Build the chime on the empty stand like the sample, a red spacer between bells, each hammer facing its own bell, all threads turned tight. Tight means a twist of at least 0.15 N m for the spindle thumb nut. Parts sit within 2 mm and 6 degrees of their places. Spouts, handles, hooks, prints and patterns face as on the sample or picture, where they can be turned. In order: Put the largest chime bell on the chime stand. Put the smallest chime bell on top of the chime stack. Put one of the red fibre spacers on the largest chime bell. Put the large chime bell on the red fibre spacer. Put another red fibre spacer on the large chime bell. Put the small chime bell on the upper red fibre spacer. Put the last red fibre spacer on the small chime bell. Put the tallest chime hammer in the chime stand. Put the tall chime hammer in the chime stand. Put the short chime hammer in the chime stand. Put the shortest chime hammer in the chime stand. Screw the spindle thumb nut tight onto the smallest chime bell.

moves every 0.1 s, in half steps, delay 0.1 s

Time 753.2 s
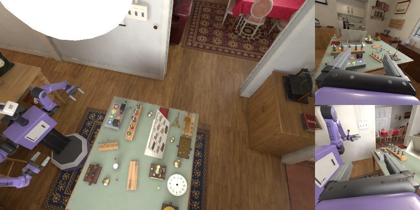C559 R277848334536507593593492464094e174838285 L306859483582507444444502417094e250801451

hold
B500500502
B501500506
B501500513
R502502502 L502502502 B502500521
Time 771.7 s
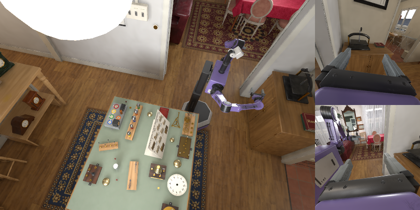C559 R762848517525507597597492476094e666838455 L772859669589507455454502411094e720801629

B512500476
L502500498 B515500470
B518499465
R502500498 L504500497 B520499459
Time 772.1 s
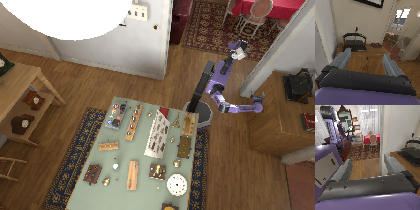C559 R762848507532507594594492468094e660838453 L785859657585507447447502415094e730801623

B523499455
B526499451
R496502493 B529499445
B530498440
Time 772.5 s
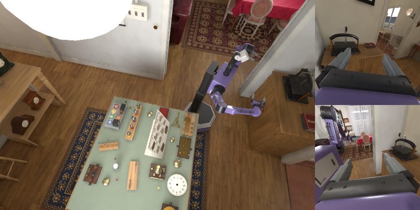C559 R760848493544507590590492457094e654838451 L801859639578507438437502422094e740801613

B532498435
B535498432
L497498496 B537498430
B538497425
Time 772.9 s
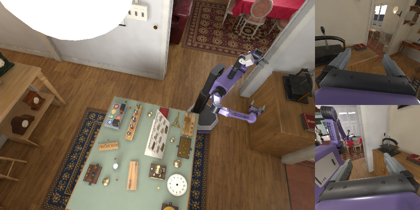C559 R752848468562507578578492438094e639838451 L825859602562507422422502438094e761801587

B540497422
B541497420
B542497419
L497500496 B543496415
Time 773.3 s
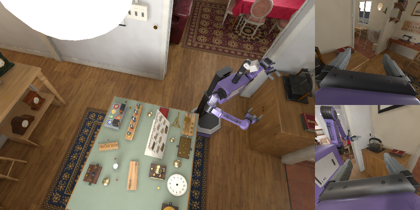C559 R741848446577507564564492424094e627838452 L839859562545507411411502455094e772801565

B544496414
B545496414
B545496414
B545496413
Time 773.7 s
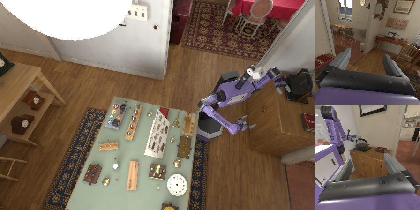C559 R717848421592507539539492408094e609838461 L845859504517507402402502483094e781801522

B545496413
B545496414
B544496414
B543496416
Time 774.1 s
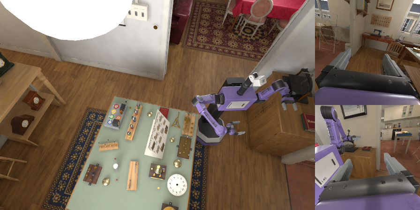C559 R691848405599507514514492401094e596838471 L835859452492507401400502509094e779801486

B542496418
B541496420
B540496423
B539496426
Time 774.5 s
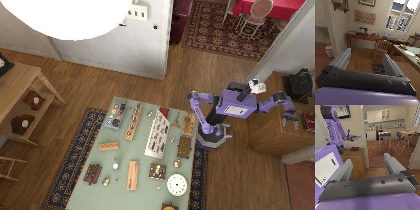C559 R663848397599507489490492401094e587838484 L814859408468507406405502532094e768801454

B537497430
B535497434
L499498504 B533497437
B531497440
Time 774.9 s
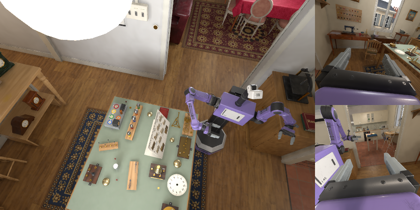C559 R638848395595507469470492405094e582838496 L788859375449507414414502551094e753801430

B529497446
B526498453
B523498459
B521498463
